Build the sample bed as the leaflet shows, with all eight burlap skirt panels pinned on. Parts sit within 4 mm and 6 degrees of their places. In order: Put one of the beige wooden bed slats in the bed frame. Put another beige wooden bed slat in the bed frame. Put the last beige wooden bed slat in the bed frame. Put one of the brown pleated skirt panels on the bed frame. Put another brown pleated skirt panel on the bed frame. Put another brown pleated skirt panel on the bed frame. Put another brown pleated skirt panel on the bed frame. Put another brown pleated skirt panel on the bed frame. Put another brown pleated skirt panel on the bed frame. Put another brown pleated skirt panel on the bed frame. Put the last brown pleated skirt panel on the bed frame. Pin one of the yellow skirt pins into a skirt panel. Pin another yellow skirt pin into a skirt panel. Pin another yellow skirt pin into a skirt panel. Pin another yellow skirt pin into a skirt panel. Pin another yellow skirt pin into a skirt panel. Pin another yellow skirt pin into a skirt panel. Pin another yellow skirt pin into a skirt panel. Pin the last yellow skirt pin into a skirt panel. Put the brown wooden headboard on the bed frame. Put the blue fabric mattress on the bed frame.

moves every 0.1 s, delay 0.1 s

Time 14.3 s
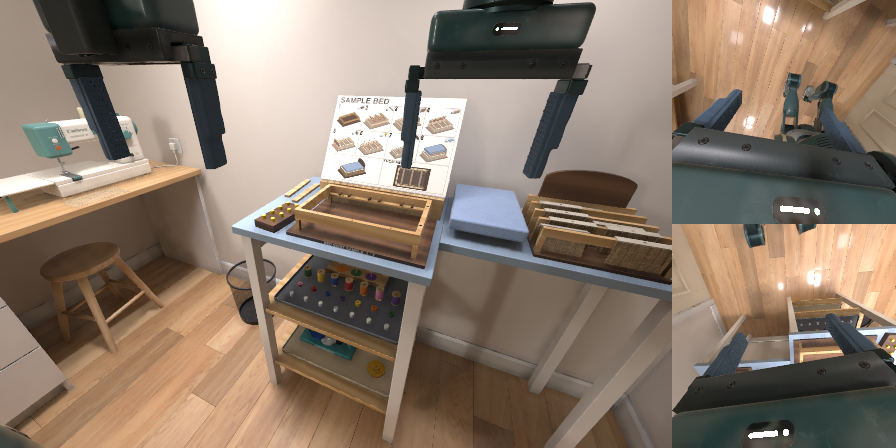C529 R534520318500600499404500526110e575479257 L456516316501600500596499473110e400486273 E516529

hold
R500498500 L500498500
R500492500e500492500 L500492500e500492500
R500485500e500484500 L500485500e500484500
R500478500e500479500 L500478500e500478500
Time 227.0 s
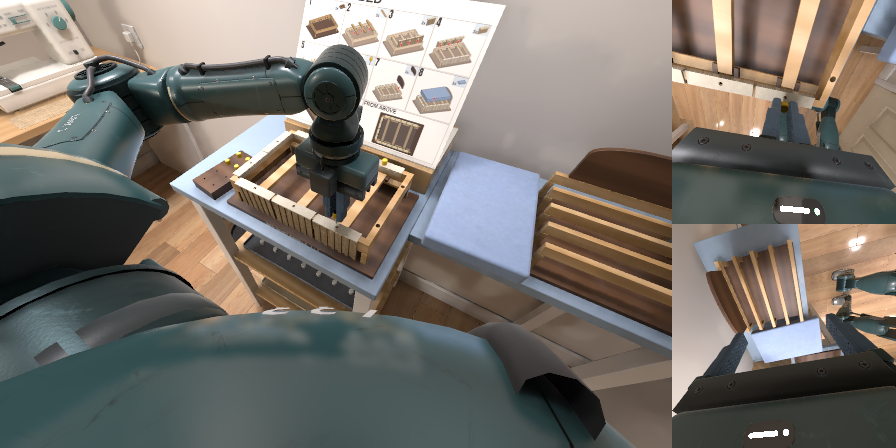C551 R623530310500600500448500414110e605487238 L500586325500600500584500446010e427544338 E531552

L500501500
L501503500
L501504499
L501505499
L501506500
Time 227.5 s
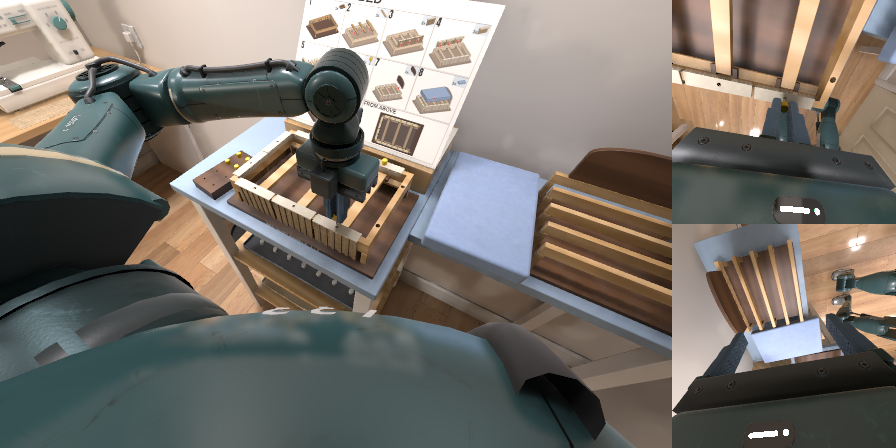C551 R623530310500600500448500414110e605487238 L500587325500600500584500446010e427544338 E531552

L500506500
L500506500
L500506500
L500505501
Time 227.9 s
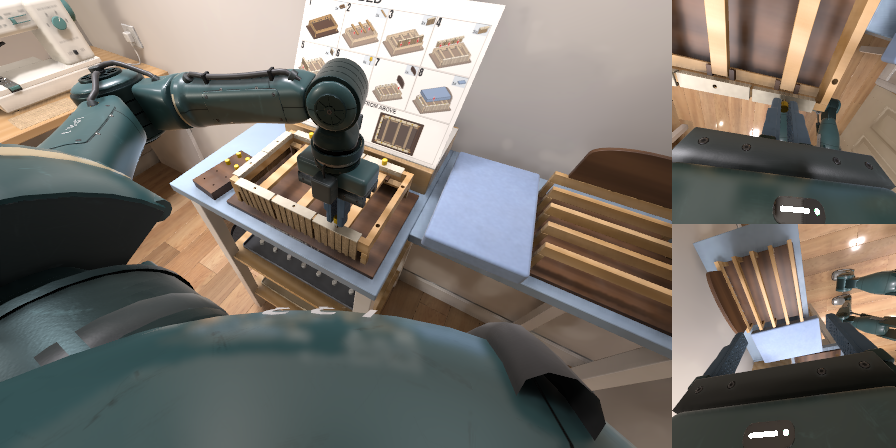C551 R623530310500600500448500414110e605487238 L501589325500600500584500446010e427545338 E531552

L500505501
L500506501501500500500
L500506500
L501505500
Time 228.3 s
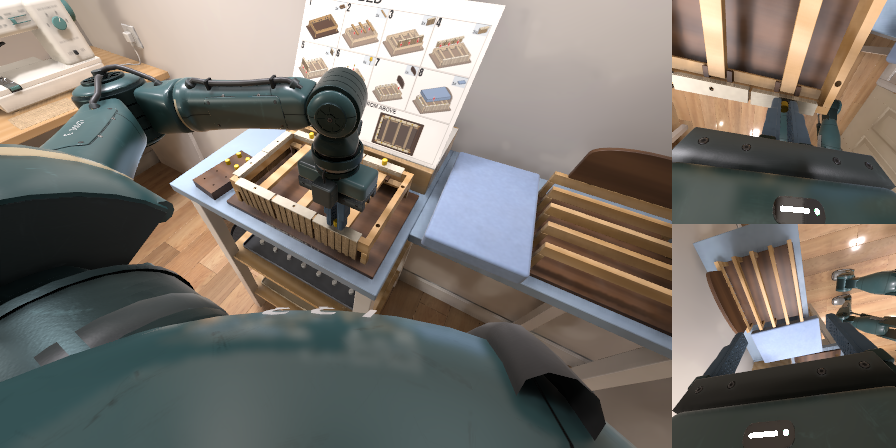C551 R623530310500600500448500414110e605487238 L501592325500600500584500446010e427546338 E531552

L501504500
L500500500
hold
hold
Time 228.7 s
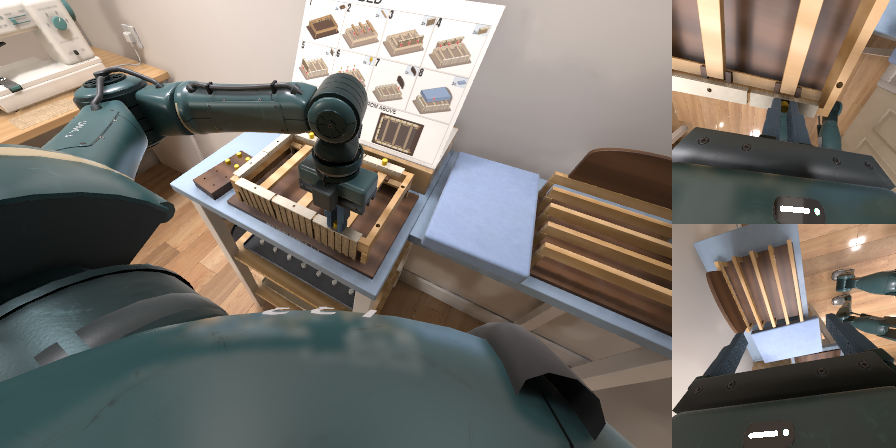C551 R623530310500600500448500414110e605487238 L501593325500600501584500446010e427547338 E531552

hold
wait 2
L500500500500500500514
L500500501
hold
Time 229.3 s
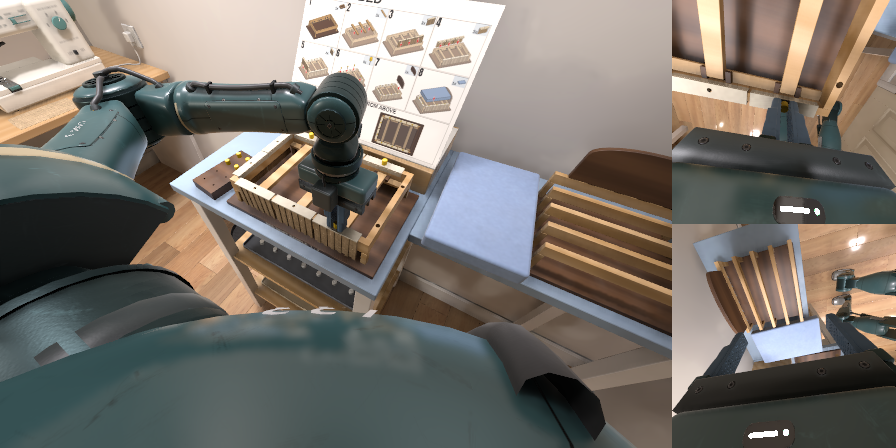C551 R623530310500600500448500414110e605487238 L501593325500600500584500446010e427547338 E531552

hold
hold
hold
L500490500
L499480501
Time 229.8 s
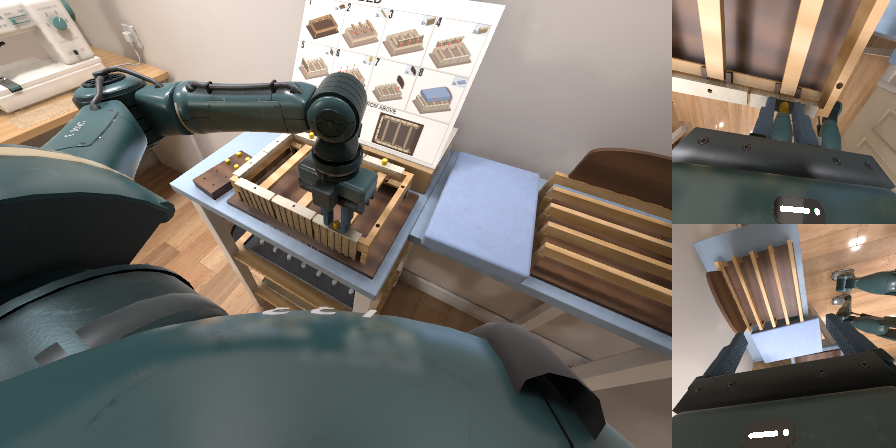C551 R623530310500600500448500414110e605487238 L501593325500600500584500446024e426547338 E531552

L492477508
L482483516
L471490526
L464496532
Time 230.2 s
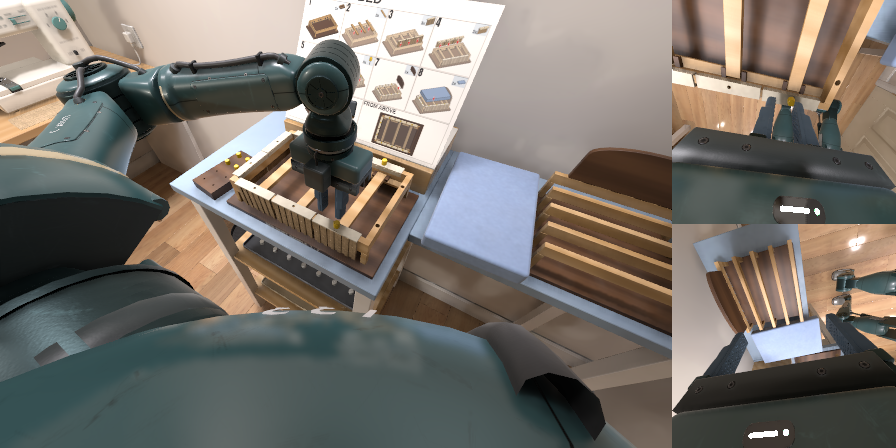C551 R623530310500600500448500414110e604487238 L497585328500600501584500446024e423543337 E531552

L461499535
L461500535
L461500535
L461500535
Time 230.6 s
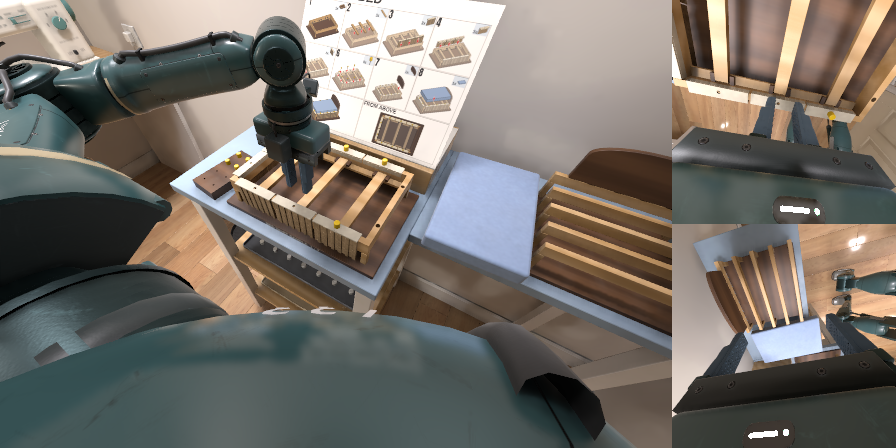C551 R623530310500600500448500414110e605487238 L482584342500600500584500446024e408540328 E531552

L461500536
L462500535
L462500535
L461500535
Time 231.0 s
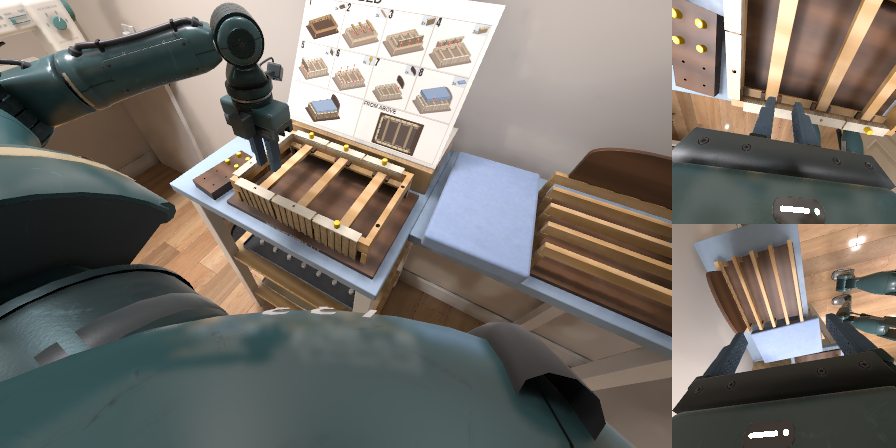C551 R623530310500600500448500414110e605487238 L465584357501600500584499446024e399538321 E531552

L461501535
L463504534
L467511530
L472518525
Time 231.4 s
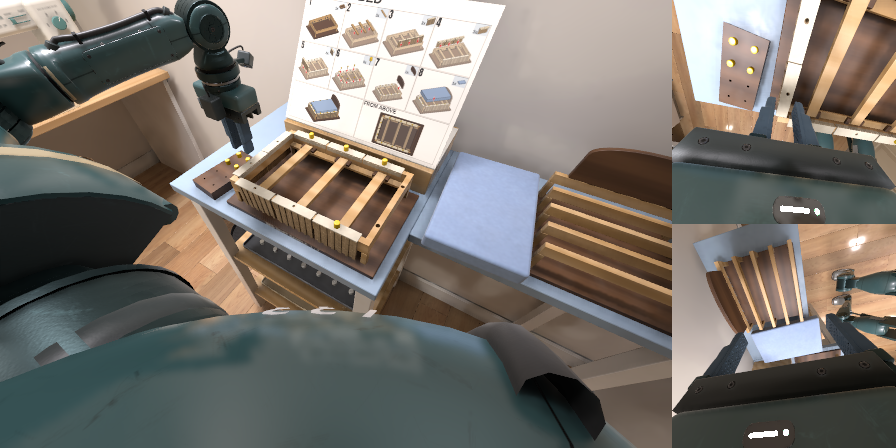C551 R623530310500600500448500414110e605487238 L449584372501600500584499446024e396538318 E531552

L479526519
L485531514
L491531508
L496526504
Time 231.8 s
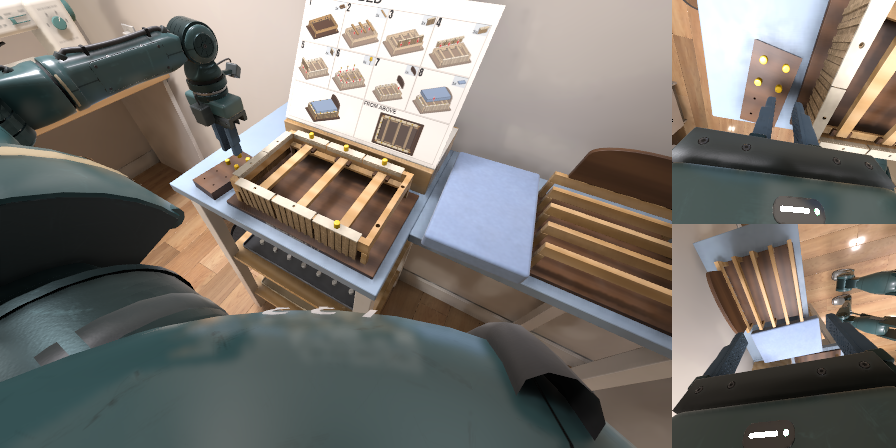C551 R623530310500600500448500414110e605487238 L440594380501600500584499446024e396539318 E531552

L499515501
L500505500
hold
hold
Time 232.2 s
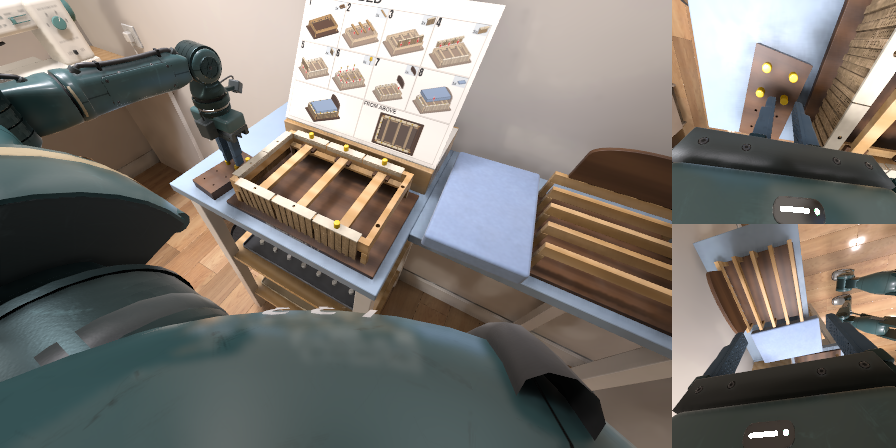C552 R623530310500600500448500414110e605487238 L439602381500600500584500446024e397540318 E531552

L500506500
L500511500
L500513500
L500512500
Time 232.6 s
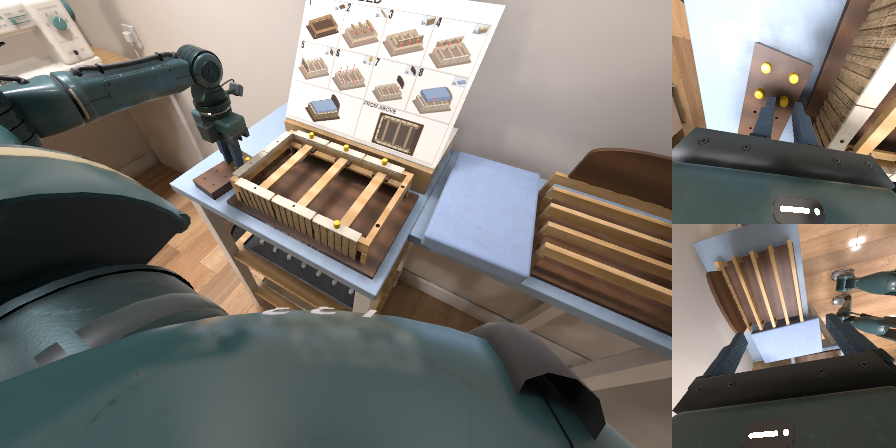C551 R623530310500600500448500414110e605487238 L439604381500600500584500446024e397541318 E531552

L500508500
hold
hold
L501500500500500501476
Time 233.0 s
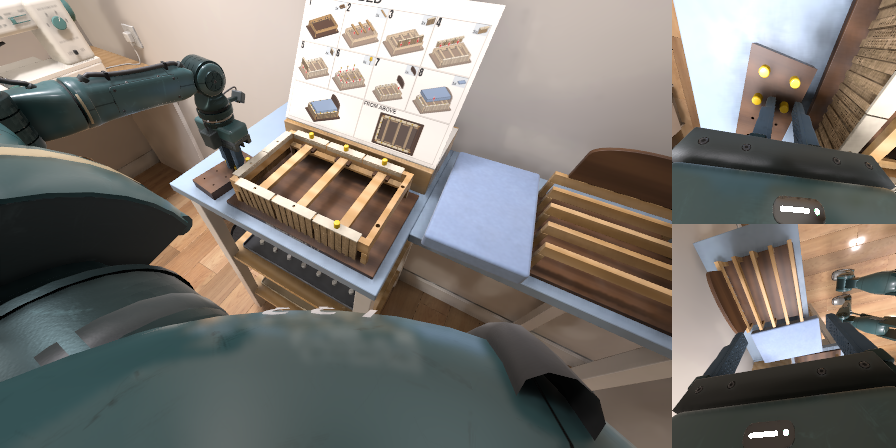C552 R623530310500600500448500414110e605487238 L439607381500600500584500446024e397541319 E531552

Le501497502
L500500500500500500500
L499499500
hold
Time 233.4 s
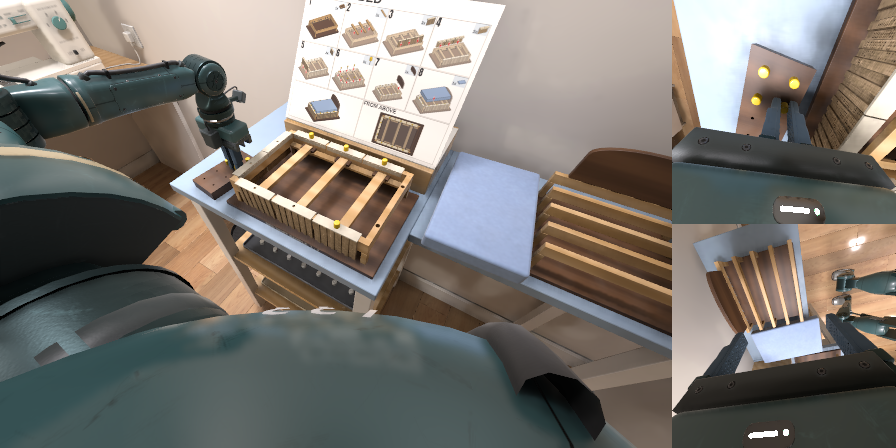C552 R623530310500600500448500414110e605487238 L439607381500600500584500446011e397540319 E531552

hold
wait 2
L500487500
L501474500
L502463498
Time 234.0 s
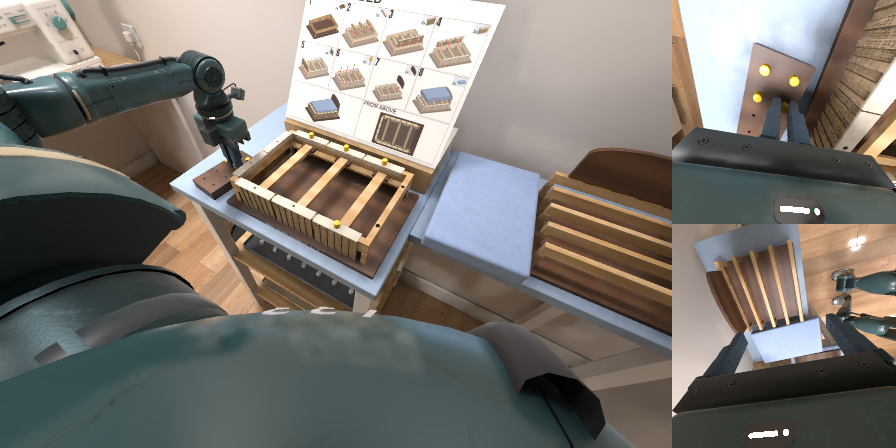C552 R623530310500600500448500414110e605487238 L439604381500600500584500446010e397540319 E531552

L504459496
L507461492
L512467487
L518474481
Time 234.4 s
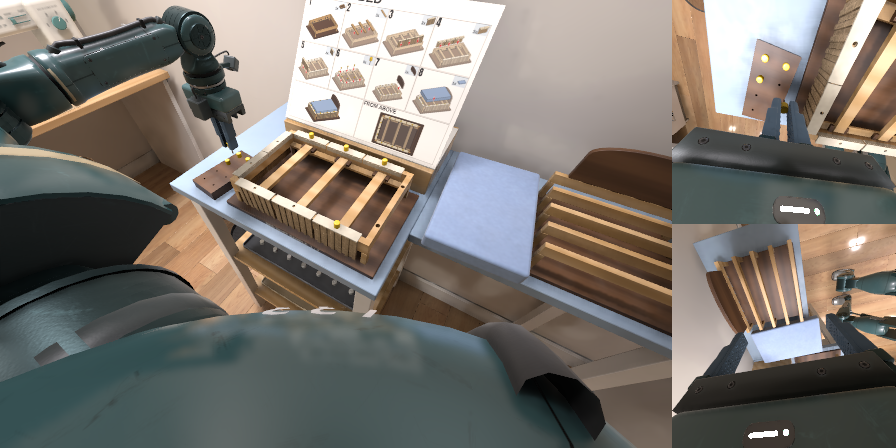C552 R623530310500600500448500414110e605487238 L441588379500600501584500446010e396538318 E531552

L523481476
L528489470
L533494466
L536498462
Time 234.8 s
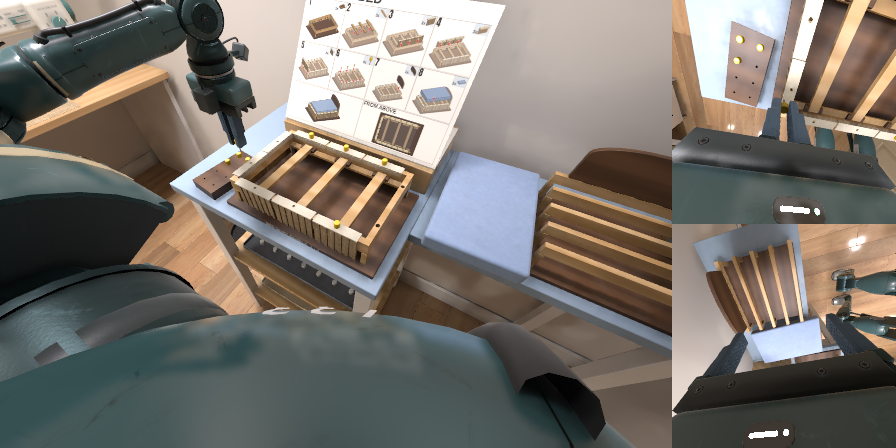C551 R623530310500600500448500414110e605487238 L451580368500600501584501446010e396537317 E531552

L537500461
L538501460
L538501460e512501513
L536503461
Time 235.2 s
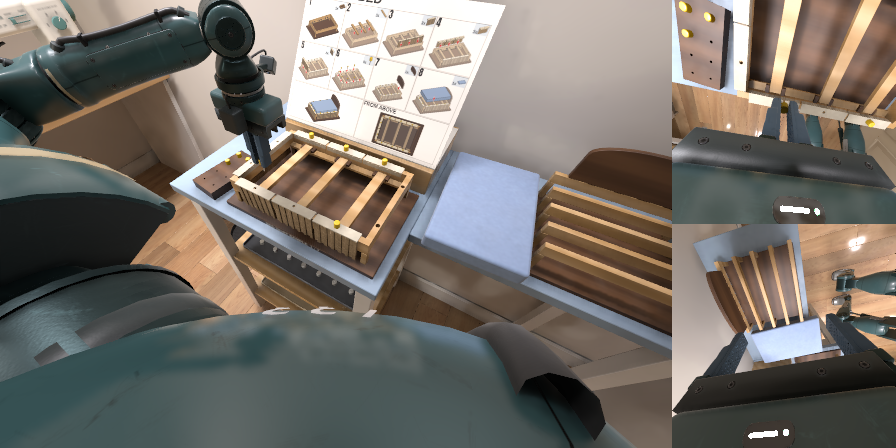C551 R623530310500600500448500414110e605487238 L467580351500600501584501446010e398538320 E531552

L533505465
L525512474
L515516485
L506512493
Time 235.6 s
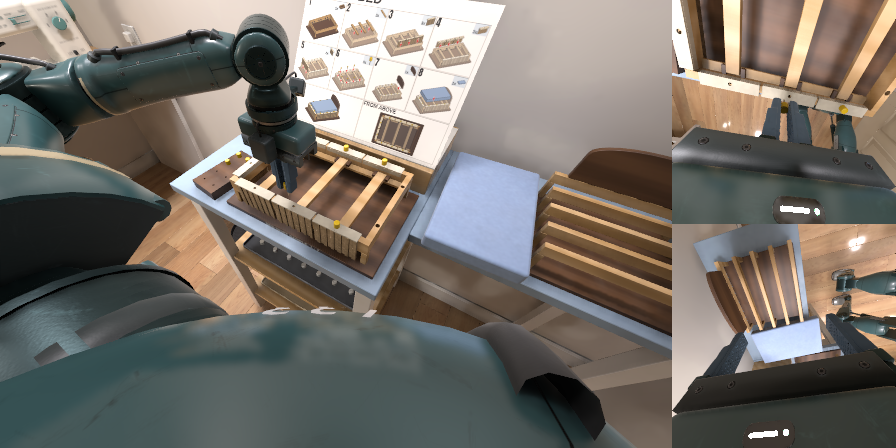C551 R623530310500600500448500414110e605487238 L479584338499600500584501446010e405539326 E531552

hold
L500500500
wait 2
L500501500
L500502500
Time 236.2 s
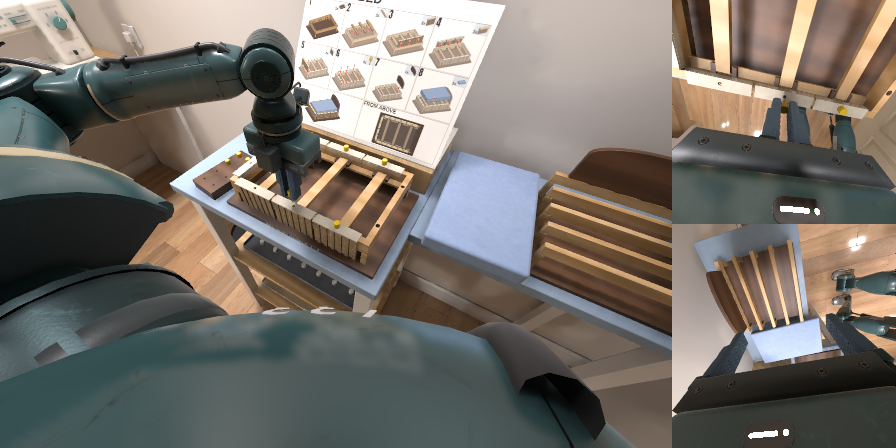C552 R623530310500600500448500414110e605487238 L480586337500600500584500446010e406540327 E531552

L500504500
L500505500
L500506500
L500506500
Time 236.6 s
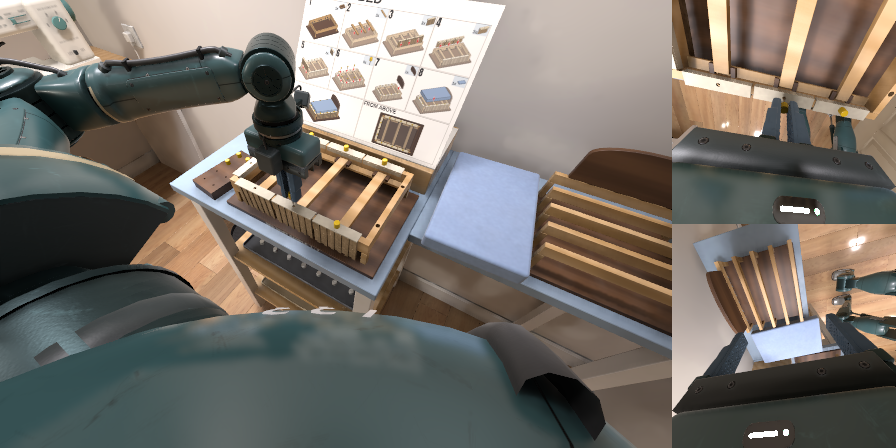C551 R623530310500600500448500414110e605487238 L480587337500600500584500446010e405541327 E531552

L500506500
L500505500
L500505500
L500505500
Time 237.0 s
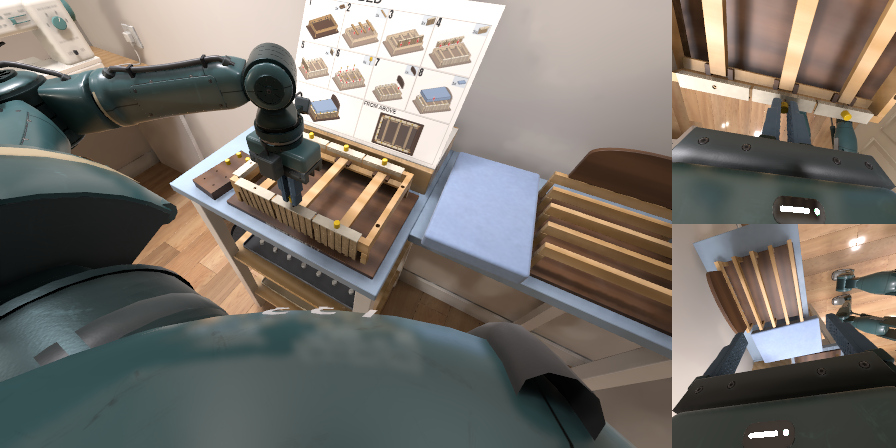C552 R623530310500600500448500414110e605487238 L480590337500600500584500446010e405541326 E531552

L500506500
L500506500
L500506500
L500505500
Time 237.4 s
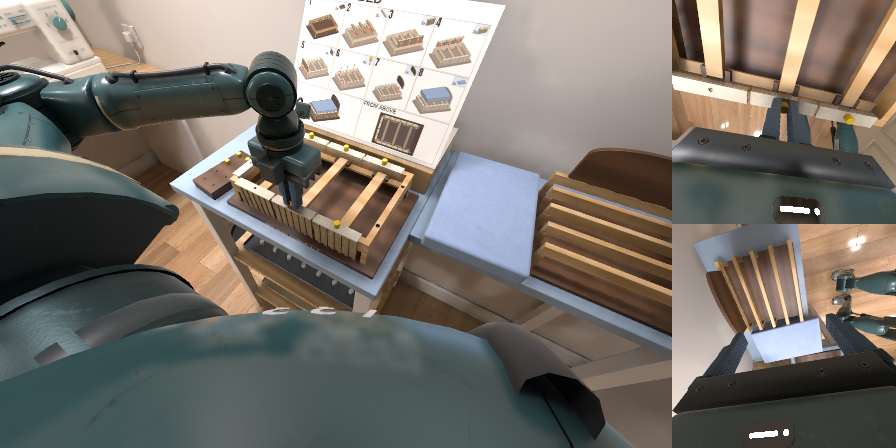C551 R623530310500600500448500414110e605487238 L480592337500600500584500446010e405542326 E531552

hold
hold
hold
hold
L500501501500500500514
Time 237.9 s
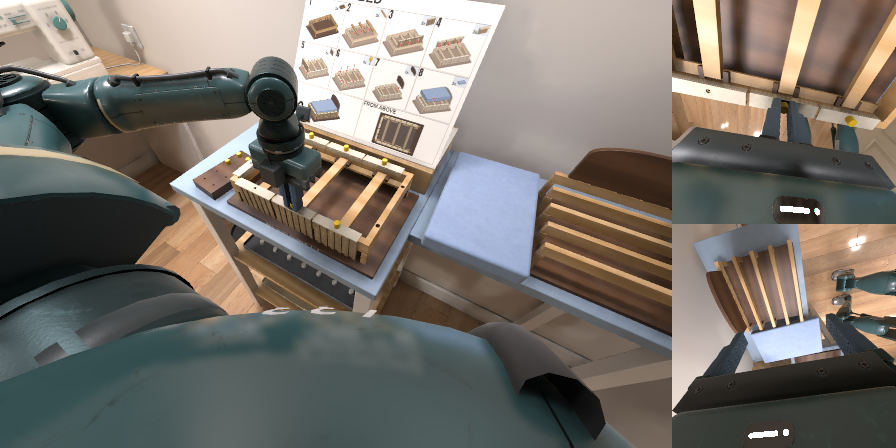C551 R623530310500600500448500414110e605487238 L480593337500600500584500446010e405542326 E531552

hold
L500501500
hold
hold
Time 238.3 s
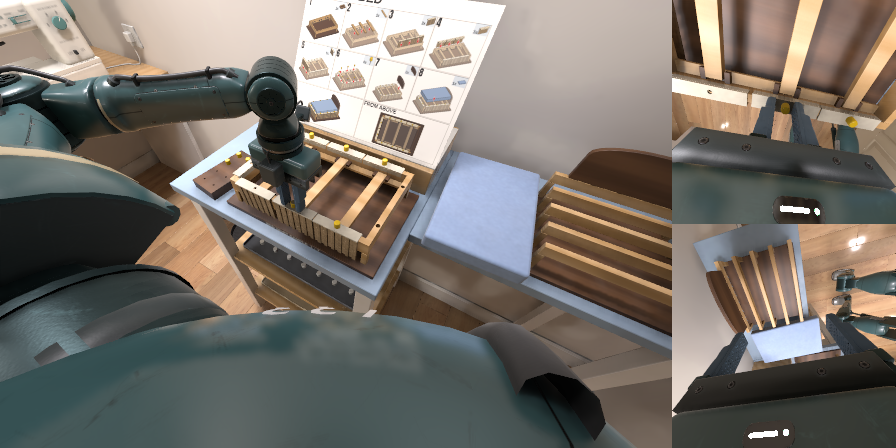C552 R623530310500600500448500414110e605487238 L480593338500600500584500446024e405542326 E531552

hold
L501491499
L499481500
L493478508
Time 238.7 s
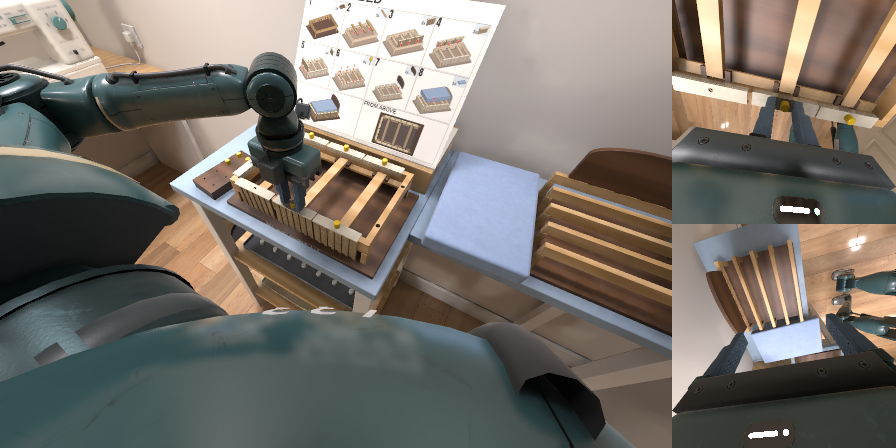C552 R623530310500600500448500414110e605487238 L480591337500600500584500446024e405542326 E531552

L484483517
L474490526
L468495533
L465499536
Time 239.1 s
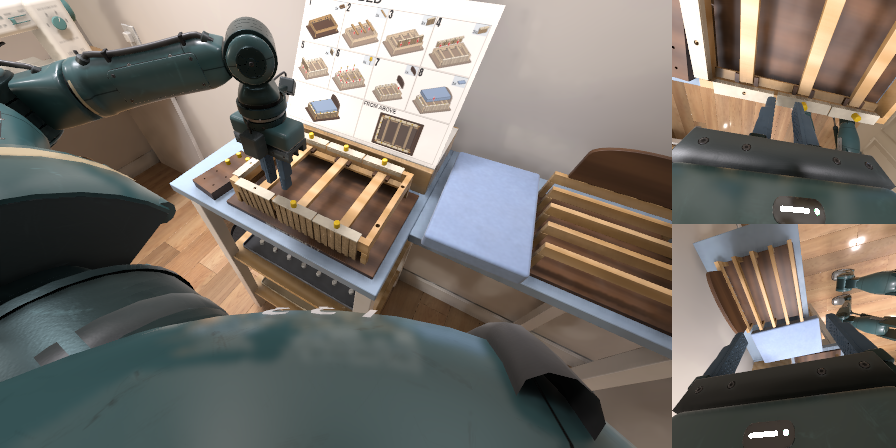C552 R623530310500600500448500414110e605487238 L472584345500600500584500446024e401539323 E531552

L464500537
L464500537
L464499537
L464500536
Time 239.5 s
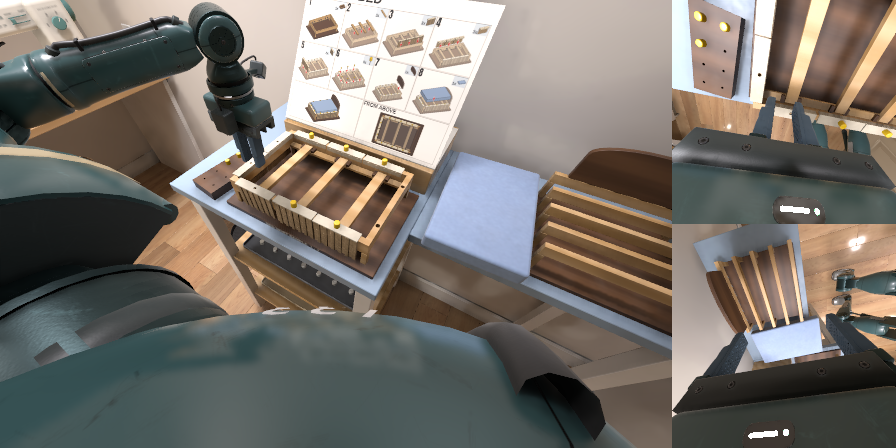C551 R623530310500600500448500414110e605487238 L457584361500600500584500446024e396537318 E531552

L464501536
L466503535
L469505532
L473511528
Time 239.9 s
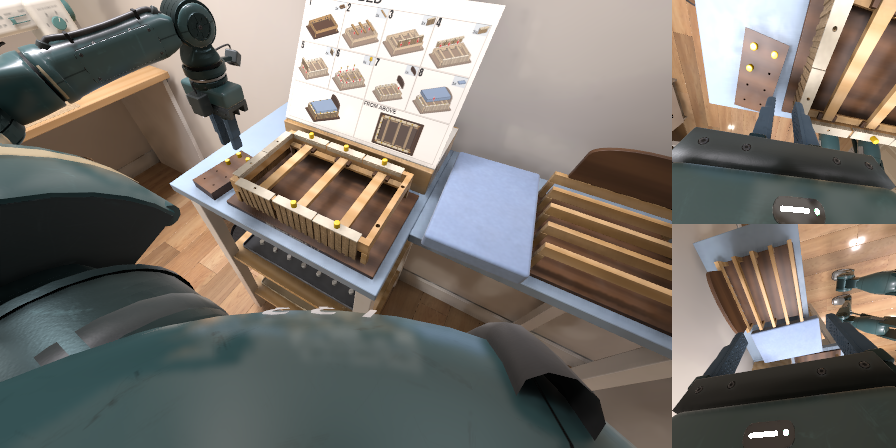C551 R623530310500600500448500414110e605487238 L442585376500600500584500446024e395537317 E531552

L477517524
L482524519
L487529513
L493529507e502502503
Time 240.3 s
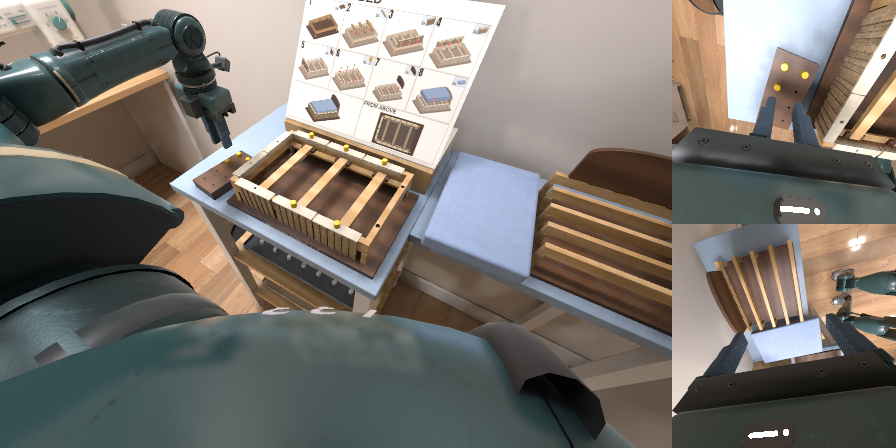C552 R623530310500600500448500414110e605487238 L433593385500600500584500446024e397539319 E531552

L496525504e502501502
L499514502
hold
hold
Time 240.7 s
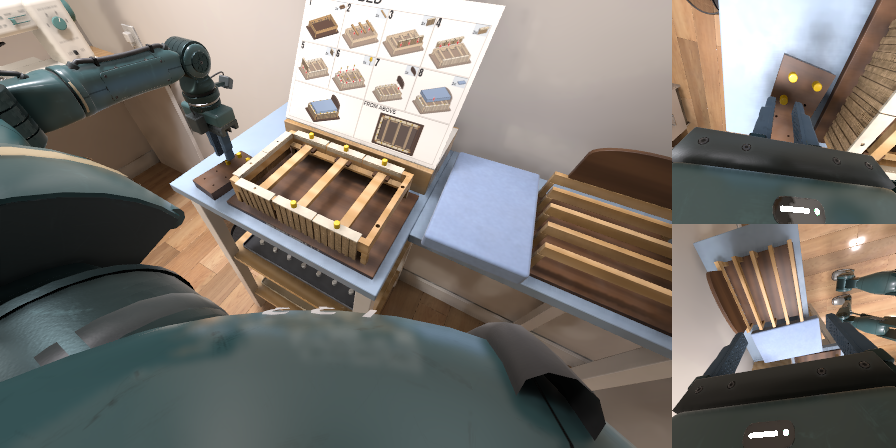C552 R623530310500600500448500414110e605487238 L432602387500600500584500446024e398540320 E531552

hold
L500505500
L500511500
L500514500
L500512500
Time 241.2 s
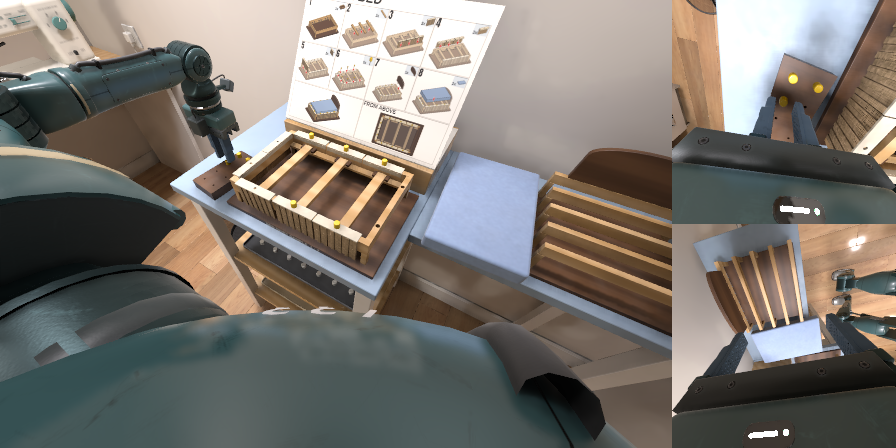C551 R623530310500600500448500414110e605487238 L432604387500600500584500446024e398540320 E531552

L500507500
hold
hold
L500500500500500500476
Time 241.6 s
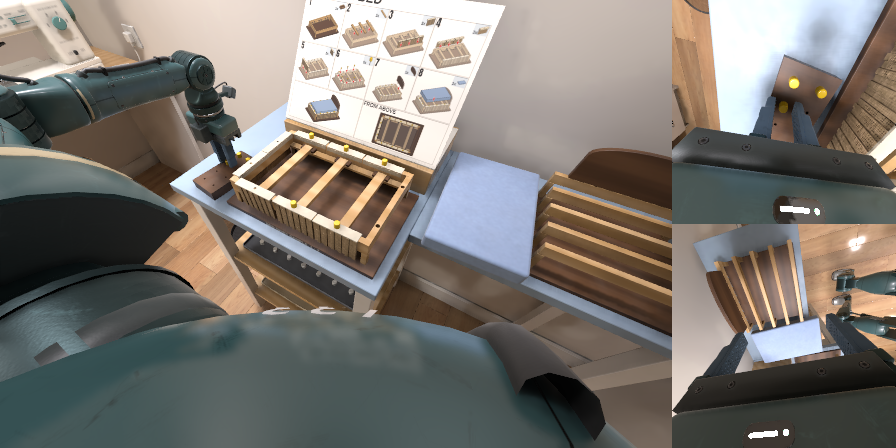C551 R623530310500600500448500414110e605487238 L432607387500600500584500446024e398541320 E531552

hold
hold
hold
hold
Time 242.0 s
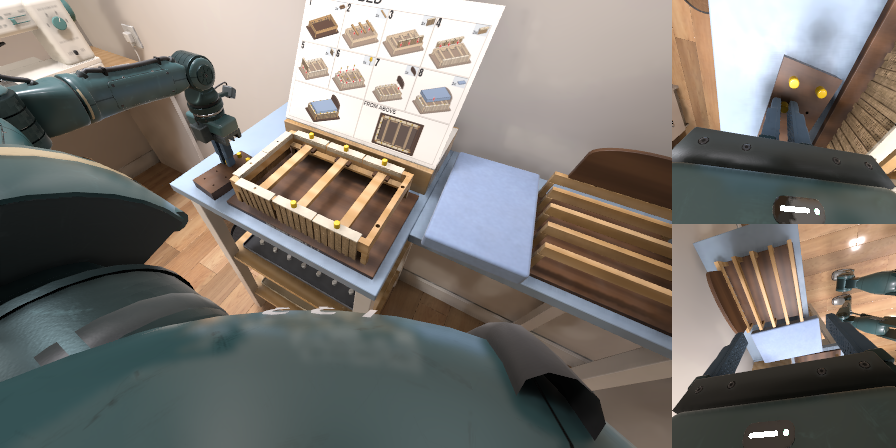C551 R623530310500600500448500414110e605487238 L432607387500600500584500446010e398541320 E531552

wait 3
L500487500
L500473500
L501463498
L503460496
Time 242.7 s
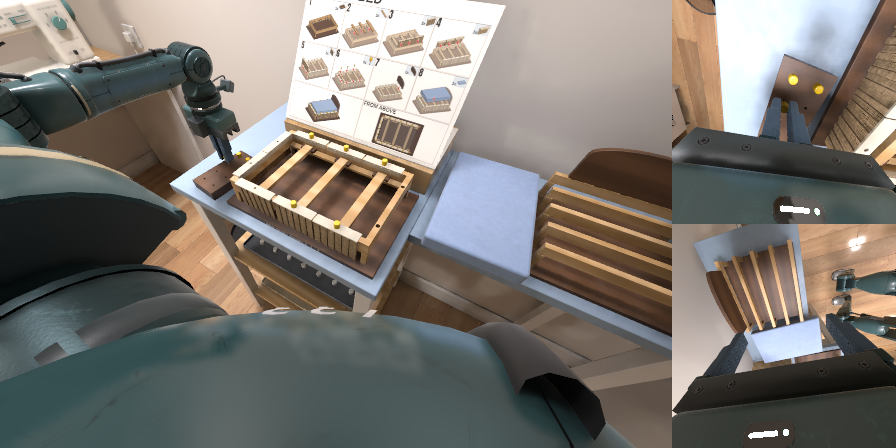C552 R623530310500600500448500414110e605487238 L432602387500600500584500446010e398540319 E531552

L507463492
L511468487
L514475480
L517481475
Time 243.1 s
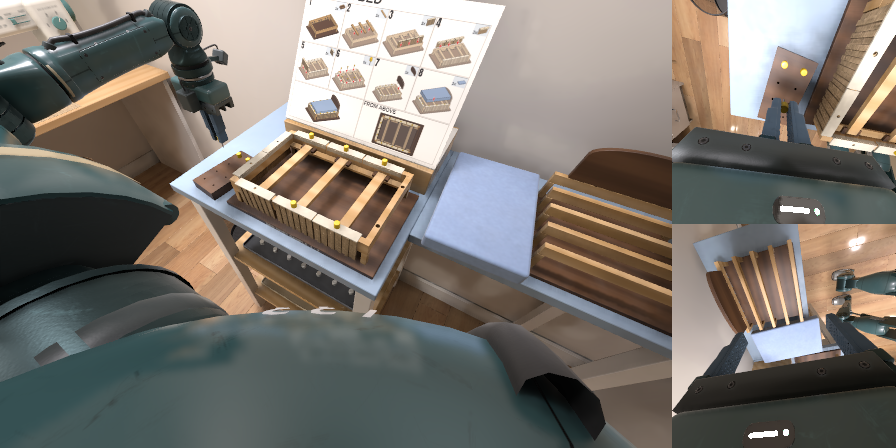C552 R623530310500600500448500414110e605487238 L434586384500600501584500446010e396538318 E531552

L522488470
L526493466
L530497461
L532500458
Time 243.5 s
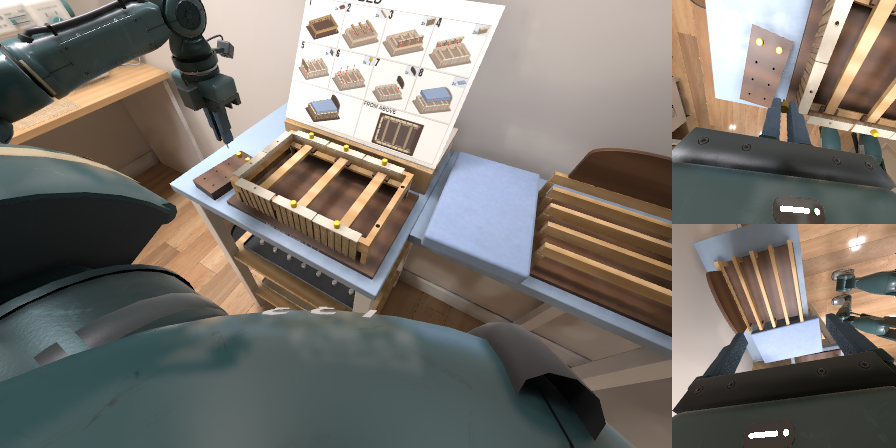C552 R623530310500600500448500414110e605487238 L443581371500600501584501446010e393536315 E531552

L531503458
L528507462
L520513473
L512516484
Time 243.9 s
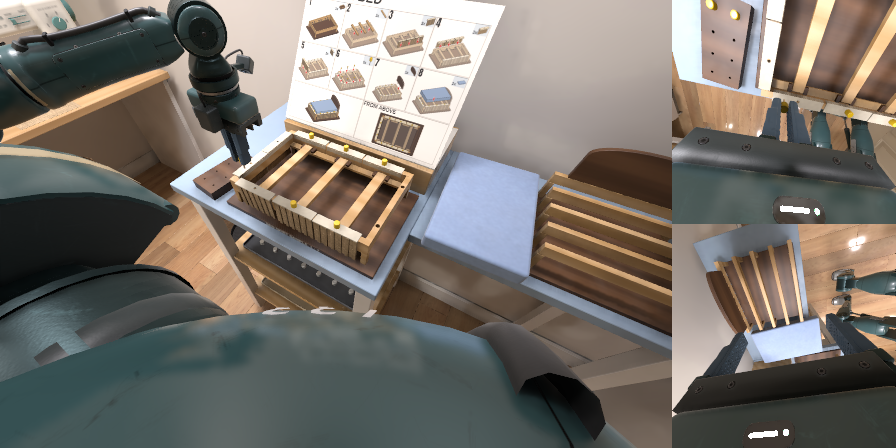C551 R623530310500600500448500414110e605487238 L456582354500600501584501446010e392536314 E531552

L505511493
L502504498
hold
hold
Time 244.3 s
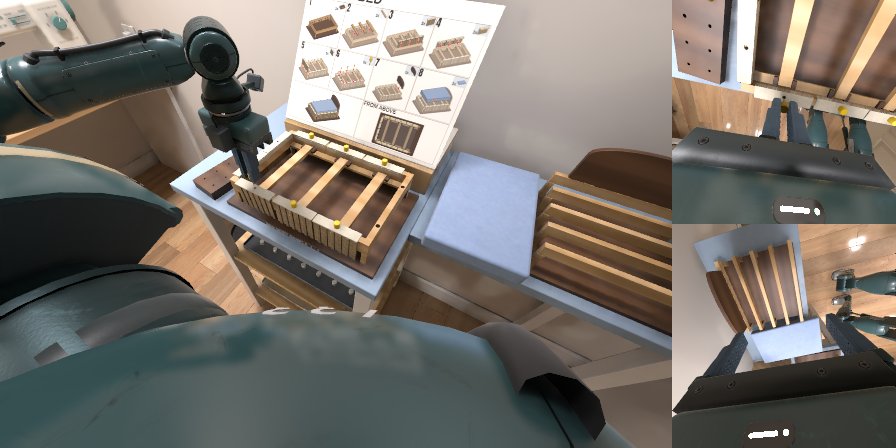C551 R623530310500600500448500414110e605487238 L459586350500600500584500446010e393536314 E531552

L500501500
L500502500
L500504500
L500505500
L500505500
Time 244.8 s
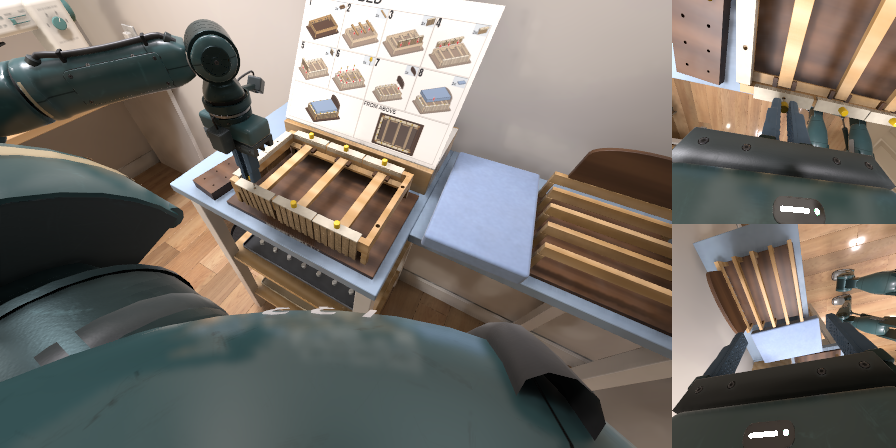C551 R623530310500600500448500414110e605487238 L459587350500600500584500446010e393536314 E531552

L500505500
L500506500
L500506500
L500505500
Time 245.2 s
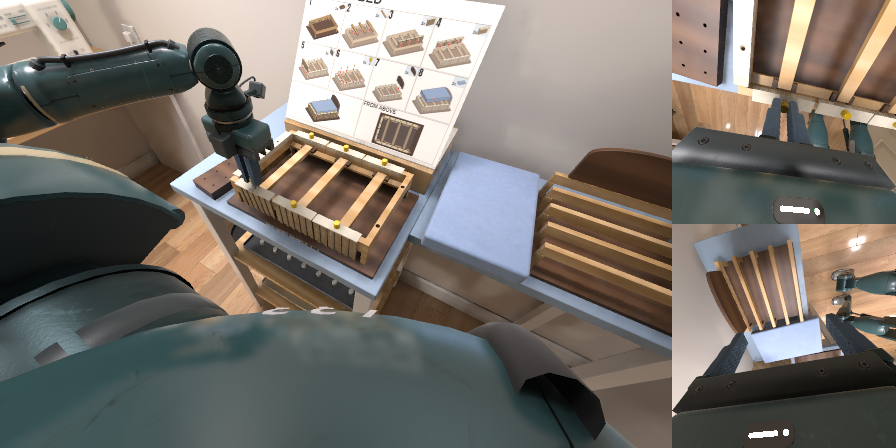C551 R623530310500600500448500414110e605487238 L459589350500600500584500446010e393536314 E531552

L500505500
L500505500
L500506500
L500506500
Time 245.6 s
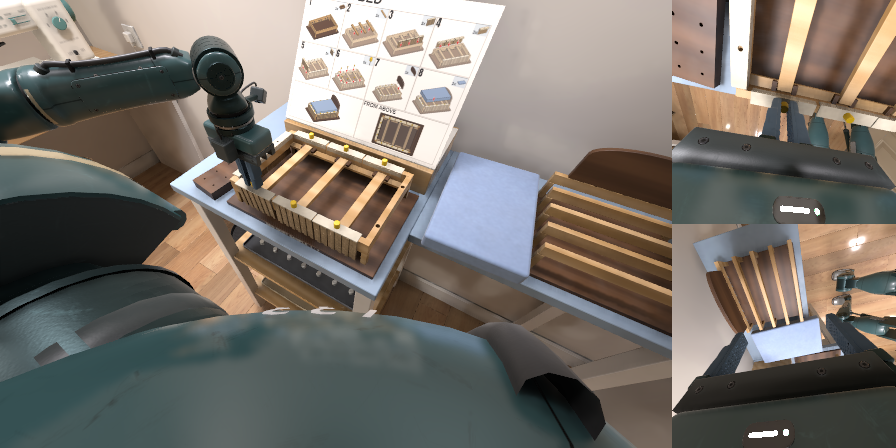C551 R623530310500600500448500414110e605487238 L459592350500600500584500446010e393537314 E531552

L501506500
L501504500
hold
L500500500
hold
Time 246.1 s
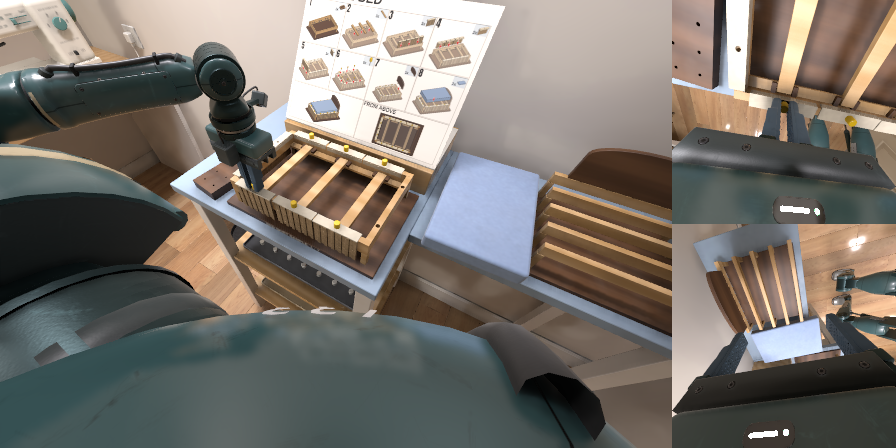C551 R623530310500600500448500414110e605487238 L459593350500600500584500446010e393537314 E531552

hold
hold
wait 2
L500500500500500500514
hold
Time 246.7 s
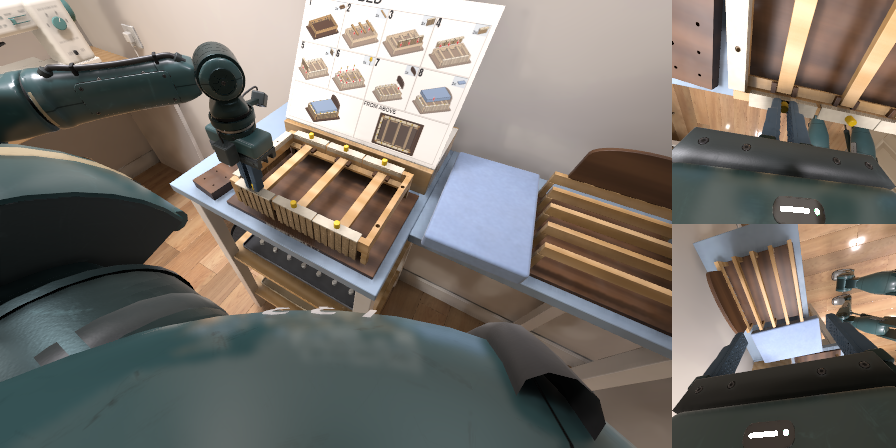C551 R623530310500600500448500414110e605487238 L459593350500600500584500446010e393537314 E531552

hold
hold
hold
hold
L500490500
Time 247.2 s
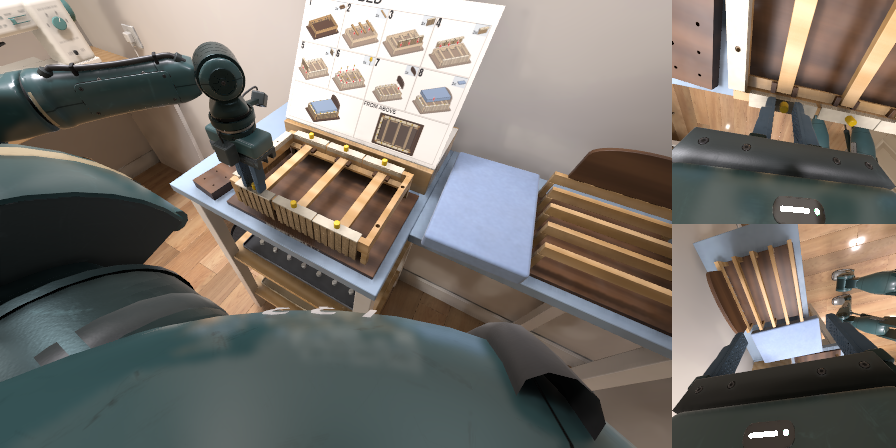C551 R623530310500600500448500414110e605487238 L459593350500600500584500446024e393537314 E531552

L500480502
L497478509
L493483518
L488490531
